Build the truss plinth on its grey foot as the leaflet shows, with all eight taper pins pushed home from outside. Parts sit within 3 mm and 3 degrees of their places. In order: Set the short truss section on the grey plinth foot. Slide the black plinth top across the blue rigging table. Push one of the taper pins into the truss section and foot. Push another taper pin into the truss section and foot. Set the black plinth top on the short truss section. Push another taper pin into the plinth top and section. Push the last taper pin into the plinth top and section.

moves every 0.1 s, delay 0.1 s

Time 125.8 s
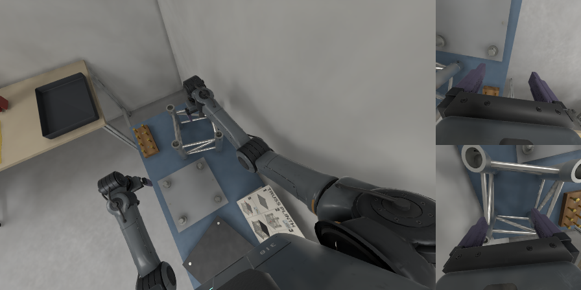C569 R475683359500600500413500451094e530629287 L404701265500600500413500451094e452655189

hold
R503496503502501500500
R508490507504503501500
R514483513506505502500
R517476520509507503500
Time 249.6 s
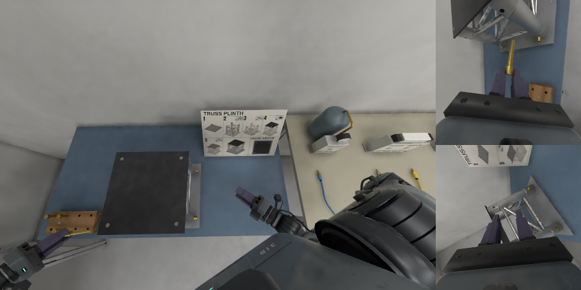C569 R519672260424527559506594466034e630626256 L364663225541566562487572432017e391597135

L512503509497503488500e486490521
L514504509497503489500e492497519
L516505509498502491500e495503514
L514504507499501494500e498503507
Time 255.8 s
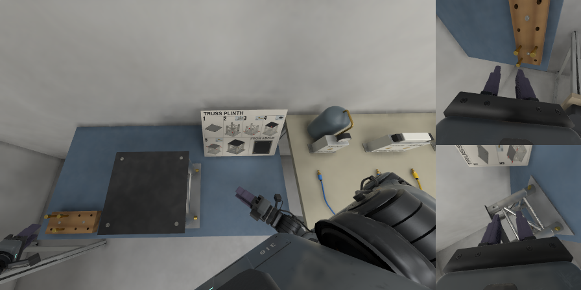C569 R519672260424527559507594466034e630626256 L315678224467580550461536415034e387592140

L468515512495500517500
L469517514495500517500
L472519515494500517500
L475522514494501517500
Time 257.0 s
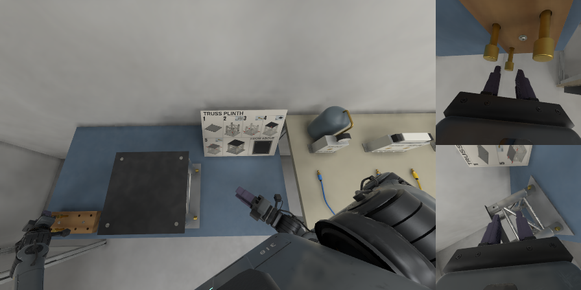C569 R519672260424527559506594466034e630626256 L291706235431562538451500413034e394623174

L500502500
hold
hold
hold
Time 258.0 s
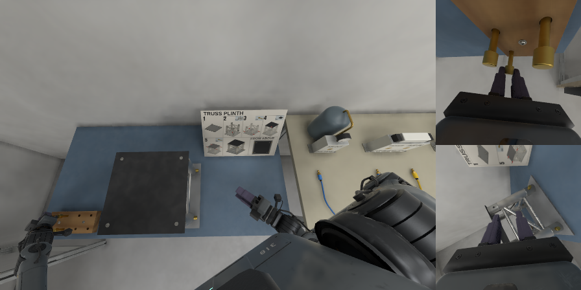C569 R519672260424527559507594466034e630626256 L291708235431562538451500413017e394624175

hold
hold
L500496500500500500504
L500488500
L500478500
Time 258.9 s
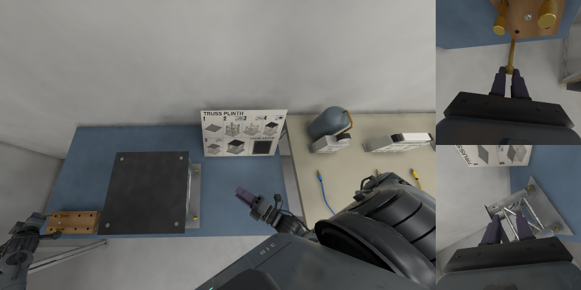C569 R519672260423527559507594466034e630626256 L293693235435562543448505415017e391618163

L523473504511511490500
L527475505511511489500
L530476505512510488500
L533476505512509487500
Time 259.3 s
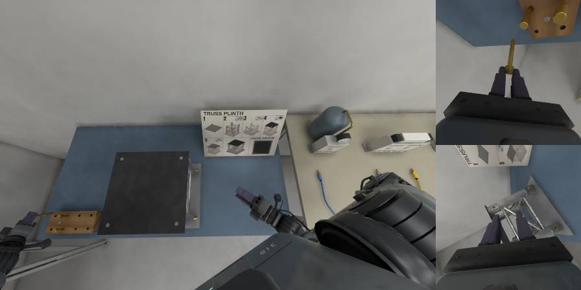C569 R519672261423527559507594466034e630626257 L303681237452562562438526426017e389608150

L536476506511508487500
L537477508510507486500
L537479509510507485500
L535481511509506484500
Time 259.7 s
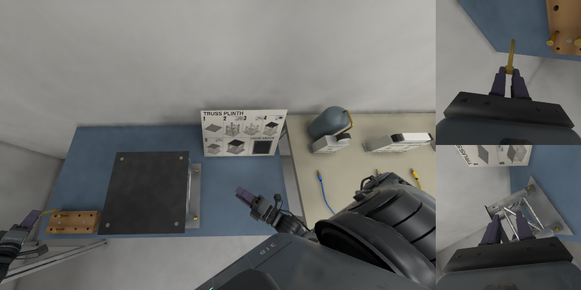C569 R519672261423527559507594466034e630626257 L319671240473559576438550439017e389598141

L533482513508505483500e499490495
L531484516506505483500e498494500
L528487518505505483500e498502505
L526490522504505482500e497509511
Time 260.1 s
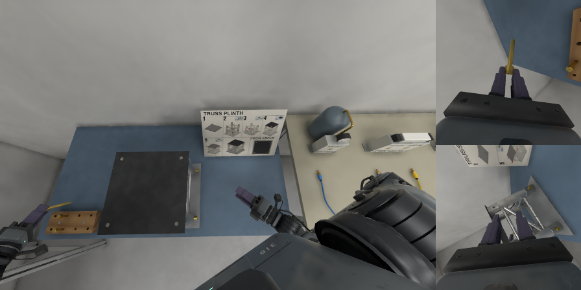C569 R519672260424527559507594466034e630626257 L334664246494555583450570450017e388594138

L525493525503505482500
L523494529501505482500
L522497531500506482500
L522499534499506483500
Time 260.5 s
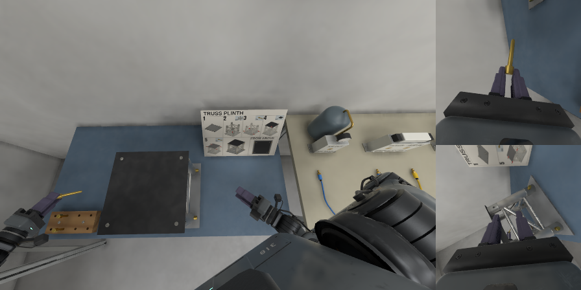C569 R519672260424527559507594466034e630626257 L345660258515551585468584455017e387599145

L522501535498507483500
L523503536498508483500
L524503536497508484500
L525504535496508485500
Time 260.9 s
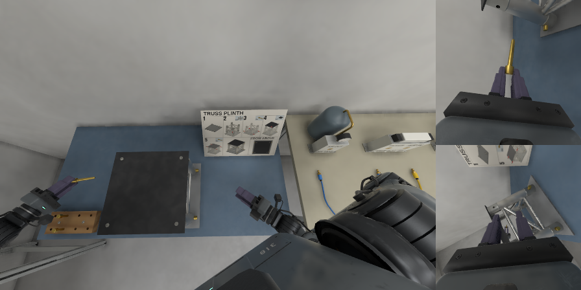C569 R519672260424527559506594466034e630626256 L355662274537546580486588455017e384606165

L526505533496509485500
L526504530497509487500
L525503526497506491500
L521504518498504494500
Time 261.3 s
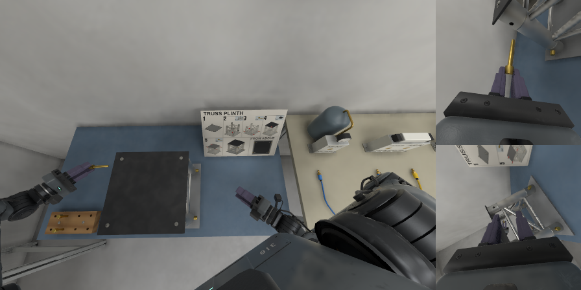C569 R519672261424527559506594466034e630626256 L367664288556540572499588452017e384604194

L515504509499502497500
L509502505500501499500
L505501502
L503501502
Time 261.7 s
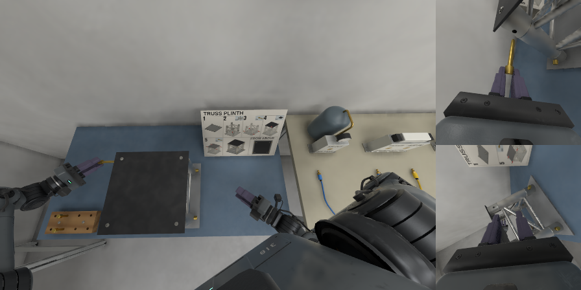C569 R519672260424527559507594466034e630626257 L373665292560539569501587450017e386604202

hold
hold
hold
L506499500500501500500
L511499500
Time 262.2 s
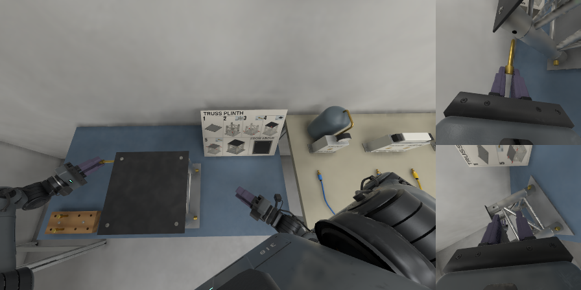C569 R519672261424527559507594466034e630626257 L373665292560539570501587450017e386605201

L511500499500501500500
L509500499
L508499500
L507499500
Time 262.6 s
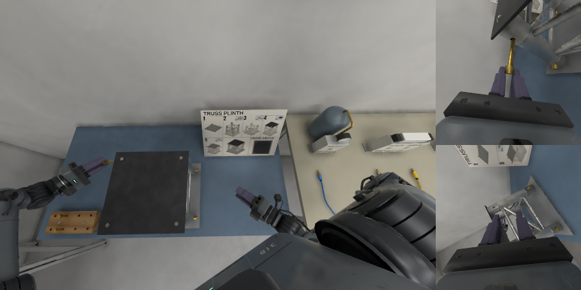C569 R519672260424527559507594466034e630626257 L378665292561539569500587450017e386608197

L505499500
L503499500
hold
hold
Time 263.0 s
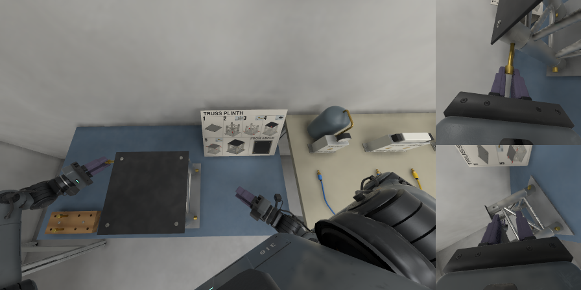C569 R519672261424527559507594466034e630626257 L380665292561539569500587450017e387610193

L509500501
L517500501
L522501500
L522500500
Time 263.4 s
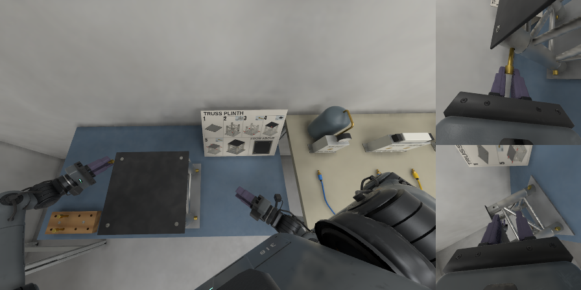C569 R519672261424527559507594466034e630626256 L384665292561539568500587450017e387613190

L518499500
L513500500
L509500500
L506500500
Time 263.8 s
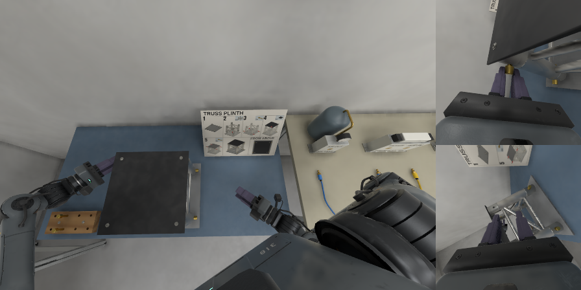C569 R519672261424527559507594466034e630626257 L392665292561539569500587450017e390618184

hold
hold
hold
L503500500500501499517
L502500500
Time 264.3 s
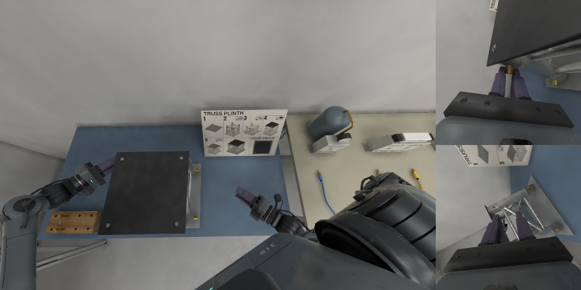C569 R519672261424527559506594466034e630626257 L393665292560540569500587450017e390618183

hold
L501500500
hold
L498500499
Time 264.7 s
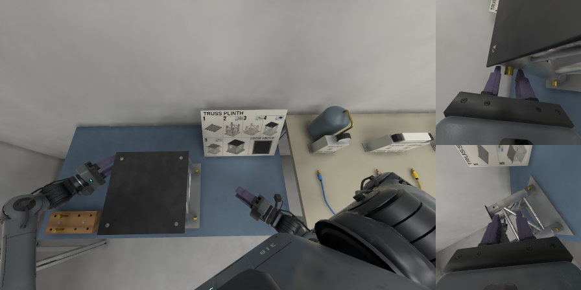C569 R520672261424527559507594466034e630626257 L393665292561539569500587450034e390618183

L492498496
L482496492500500501500
L470494488499499503500
L463492484499499505500e488479498
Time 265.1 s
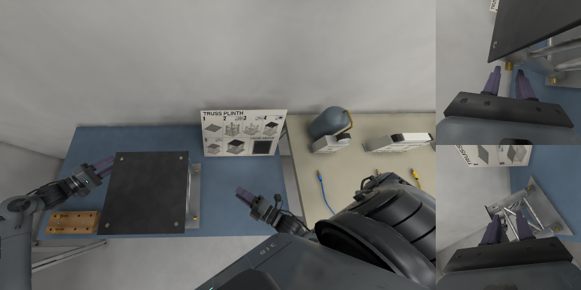C569 R520672261424527559507594466034e630626257 L389664290561539569500587450034e388616184

L462495483499498510500
L465499484499497516500
L469502485499497518500
L470504485499497518500
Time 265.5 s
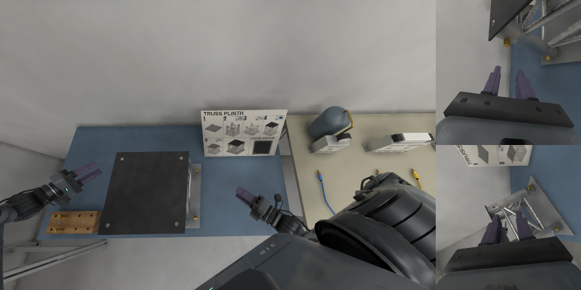C569 R519672261423527559506594466034e630626257 L373662283552549570488585449034e384609179

L470506485499497519500
L470508484499497519500
L469509482500498518500
L467510480500499518500
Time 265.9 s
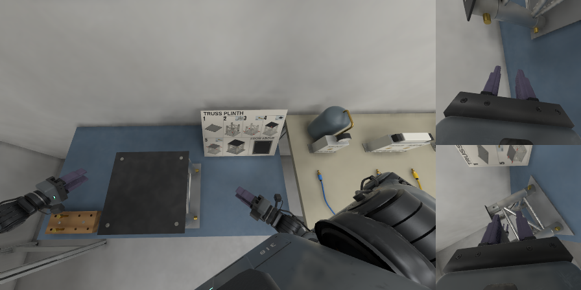C569 R519672261423527559507594466034e630626257 L359665276532563571466578447034e383605170

L466511479500499519500
L466512478500499519500
L466513476500500518500
L465513474500500518500
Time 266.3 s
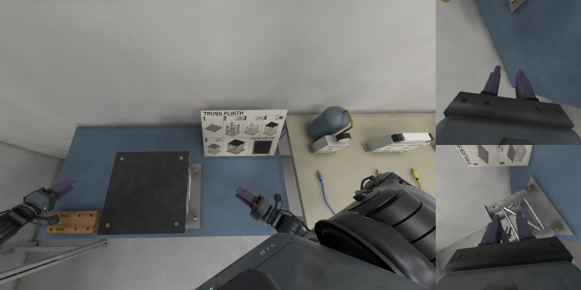C569 R519672261423527559507594466034e630626257 L344670267512569571446565446034e383602162

L465513473499500519500
L466513473499500519500e500492486
L466514473499501519500
L468515473499501519500
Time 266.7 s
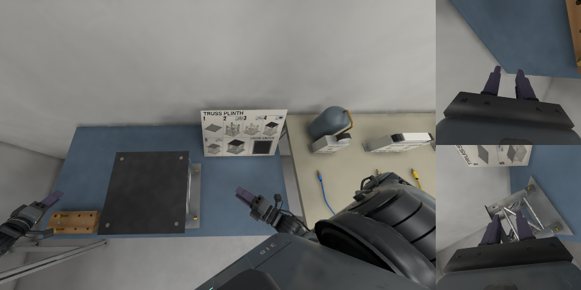C569 R519672261424527559507594466034e630626257 L328676255493570571430547446034e383599156

L471516475498501518500
L473518476498501518500
L475519478498501518500
L480523480497501518500
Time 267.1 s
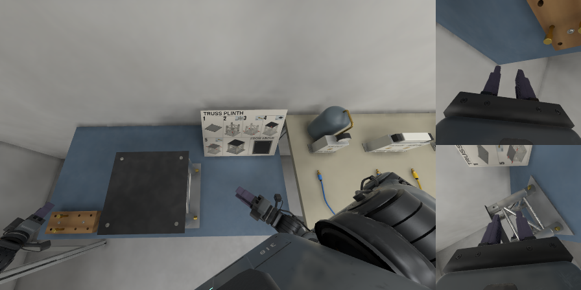C569 R519672261424527559507594466034e630626257 L315683244475567569418523447034e384600152

L484530485497501515500
L488536489498501512500
L494536494499500507500
L499532498
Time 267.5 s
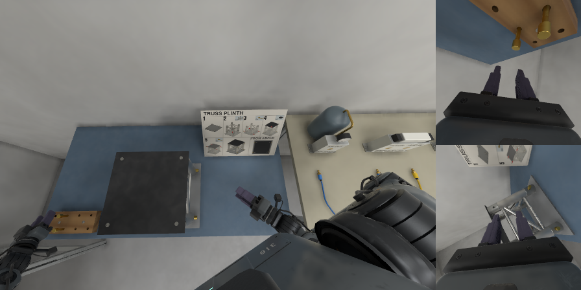C569 R519672260424527559507594466034e630626257 L307695236461563568414502449034e387609155

L500523501
L500514501
L500508500500500500500
L500505500
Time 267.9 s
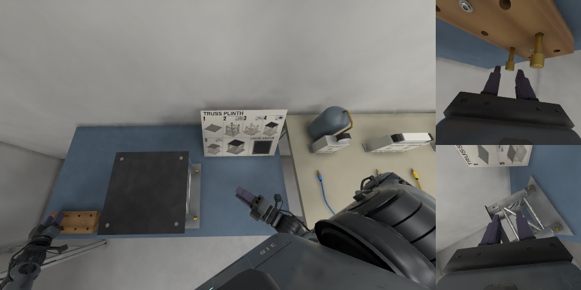C569 R519672261424527559507594466034e630626256 L307706236460562567414500449034e390616162

L500502500
hold
hold
L500500500500500500476
hold
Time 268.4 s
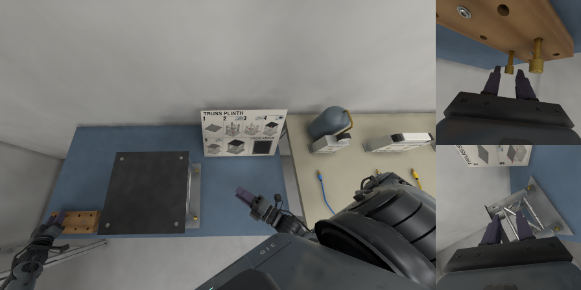C569 R519672261424527559507594466034e630626256 L307707236460562567414500449034e390617163

hold
hold
hold
hold
hold
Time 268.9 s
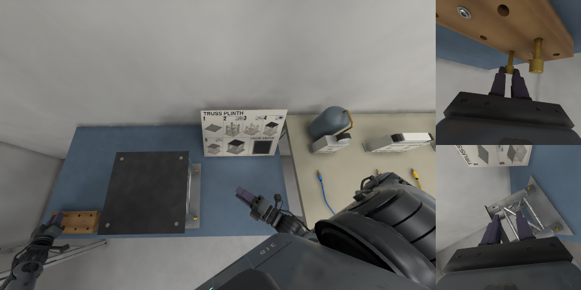C569 R519672261424527559507594466034e630626257 L307707236460562567414500449017e390617163

hold
L500499500
L500491500500500500504
L500482500
L500473499501501500500
L500466499503501501500
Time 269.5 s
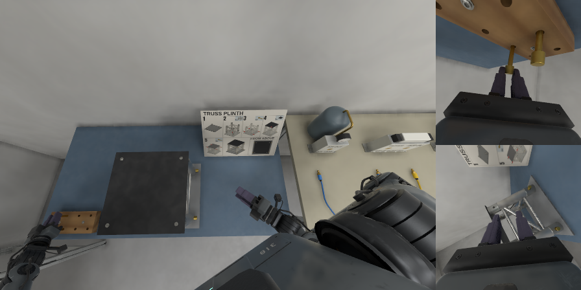C569 R519672261424527559507594466034e630626256 L307704236460562567414500449017e389615160

L504462497507504504500
L510461496511508507500e498478473
L517464492513510508500
L523468488512511509500
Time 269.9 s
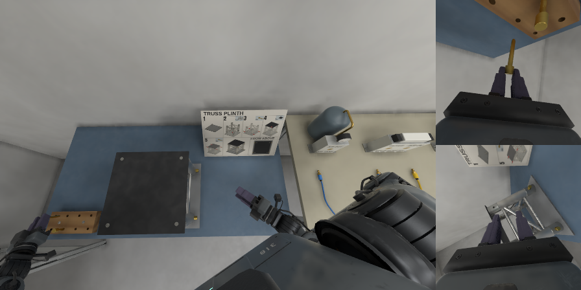C569 R519672261423527559506594466034e630626257 L309687235461553575411499454017e388605148

L532473483510512510500
L541478479508513510500
L546484477506512509500
L547489477504510509500
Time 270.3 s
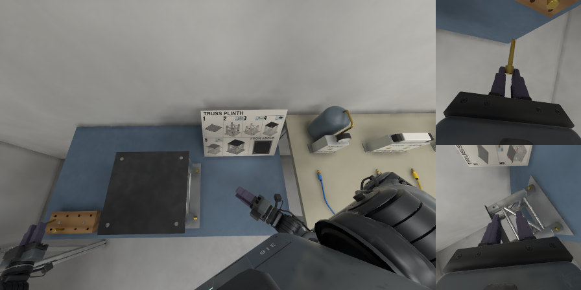C569 R519672261423527559507594466034e630626257 L323675228469536588405492470017e389594137

L548493477502509508500
L549497477501508508500
L549499478500507508500
L550501480499506508500
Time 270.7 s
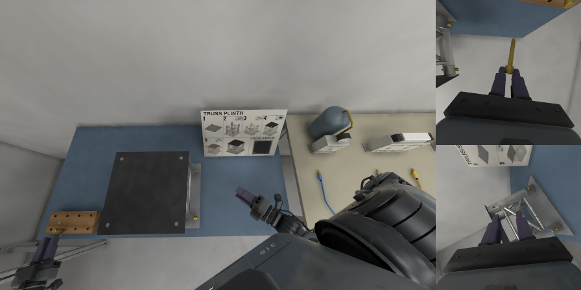C569 R519672261423527559506594466034e630626257 L345671218478530593403481483017e387582136

L550503481499505508500
L550504482498505508500
L551505483498505508500
L551505485498504507500
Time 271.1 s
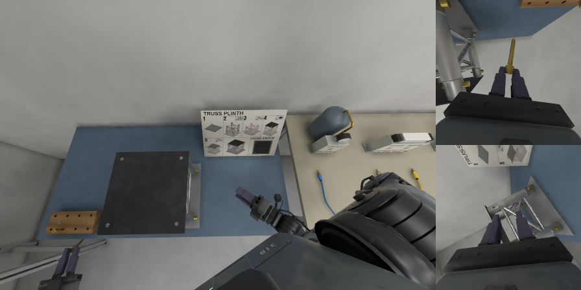C569 R519672261424527559507594466034e630626257 L367672209481530593405469491017e386578136

L551506486497504507500
L551506488496504508500
L551506489496503509500
L551506491496503509500
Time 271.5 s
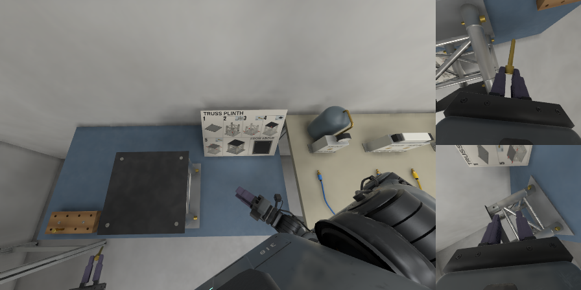C569 R519672261424527559506594466034e630626256 L390675203483533593409458498017e388580134

L552505493496503509500
L552505495496502509500
L552505497496502509500
L552504499496502510500
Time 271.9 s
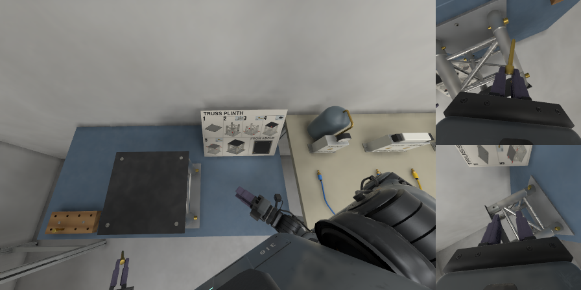C569 R519672261424527559506594466034e630626256 L413677199481536591416445504017e394587126

L552502501495501511500
L552502504495500511500
L551501506495500512500
L551499509495501513500e542533485
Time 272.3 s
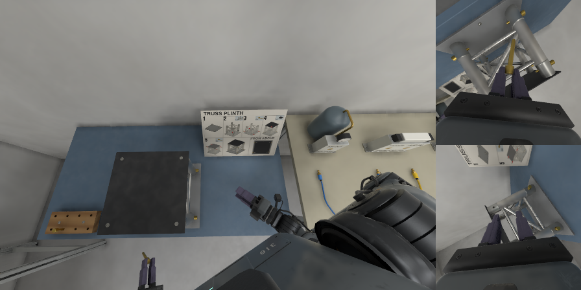C569 R519672261424527559506594466034e630626257 L437679200476539589426433510017e407598117

L550498512495500513500
L548497515495499514500
L548495517495499515500
L546493520495499516500
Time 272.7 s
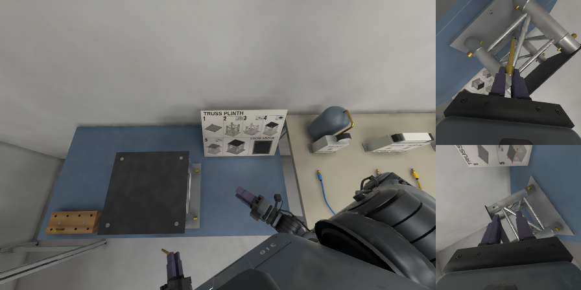C569 R519672261424527559506594466034e630626256 L459678205466540585442420515017e429614110

L541491522495498517500
L538490524495498517500e565521508
L533489525496498517500e564514510
L529488525496498517500e558511514
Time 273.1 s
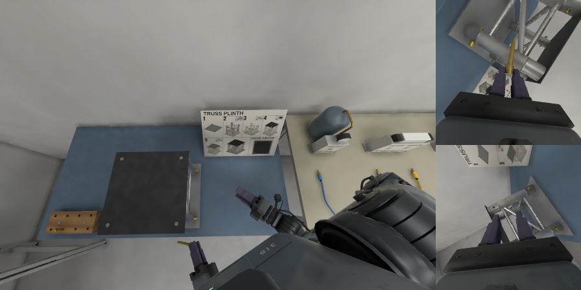C569 R519672261424527559506594466034e630626256 L478674215454537581463409520017e458625112

L524487524496498517500e553506516
L519487524497498517500e547504518
L515489523498498514500e536505519
L510490521499498511500e528504517
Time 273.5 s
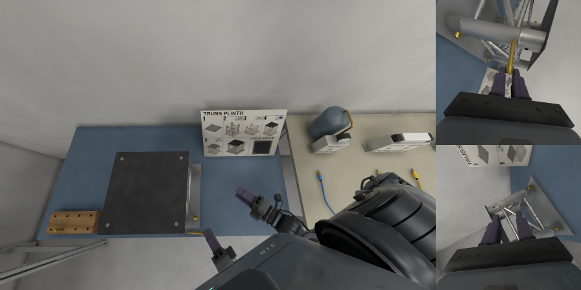C569 R519672261424527559506594466034e630626256 L489669226442527577487404525017e483628119

L504492515499499508500e519500510
L500496509500500504500e510499504
L498498505500500502500
L499499503
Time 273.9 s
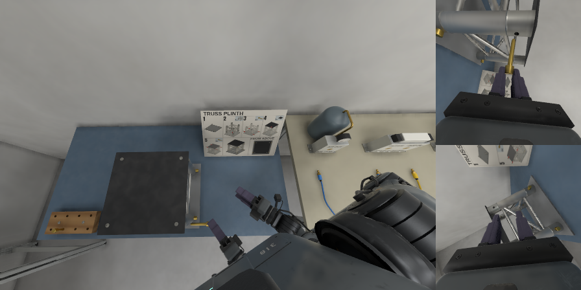C569 R520672261424527559507594466034e630626256 L492665233438521575499403526017e492629123

L499499502
hold
L500500500
hold
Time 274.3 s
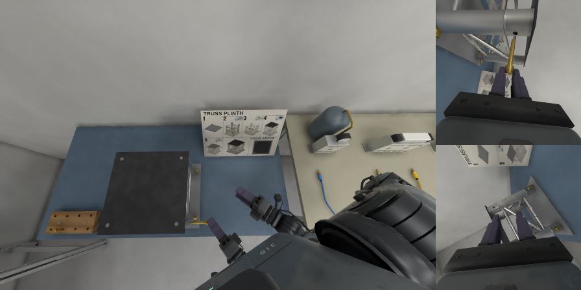C569 R519672261424527559507594466034e630626257 L491665234437521575499403526017e492629124

hold
hold
L495500501500499501500
L491499501
L490499501500500501500
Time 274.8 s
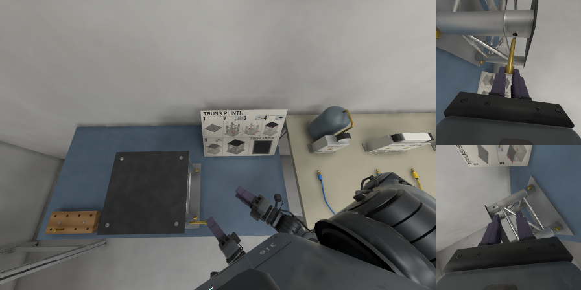C569 R520672260424527559507594466034e630626257 L490665234437520575500403526017e492630124

L490500500
L491500499
L493500500
L495500500
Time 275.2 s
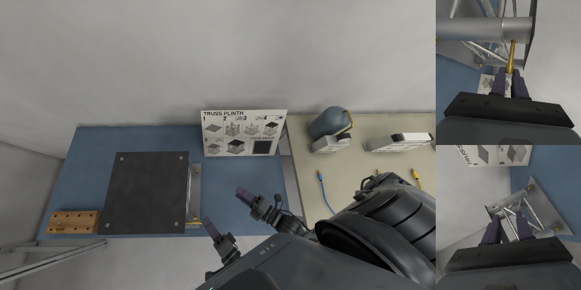C569 R519672260424527559506594466034e630626257 L486665234437520575500403526017e489630123

L497500500
hold
hold
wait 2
L491500500
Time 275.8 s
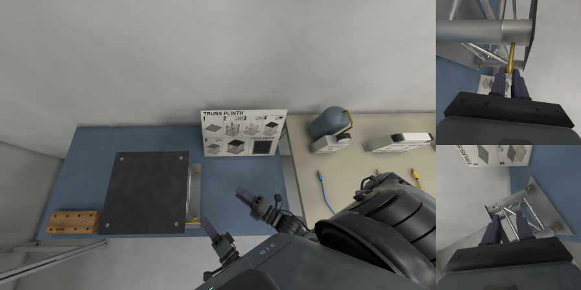C569 R519672261424527559507594466034e630626257 L485665234437520575500403526017e488631123

L483500499
L478499499
L477499500
L481500500
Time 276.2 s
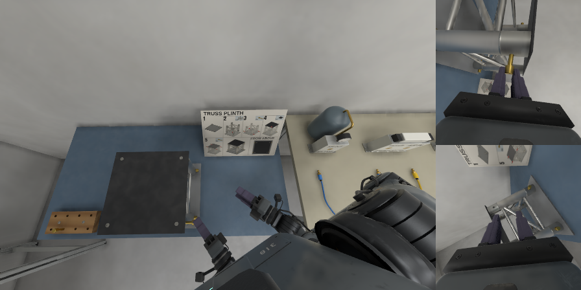C569 R519672260424527559506594466034e630626257 L477665234437520575500403526017e483631122

L486500500
L491500500
L496500500
L495500500
